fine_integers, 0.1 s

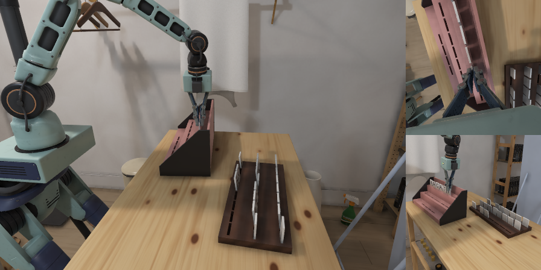R 488 244 166, -1 14 -99, 100 8 0, 4. Base. Camera 647 -647 482, -15 91 -38, 99 15 -3
48802,24358,16625,-20533,-22308,-1420,372,0,0,0

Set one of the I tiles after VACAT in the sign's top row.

48818,24363,16516,-20526,-22297,-1424,1372,0,1,0
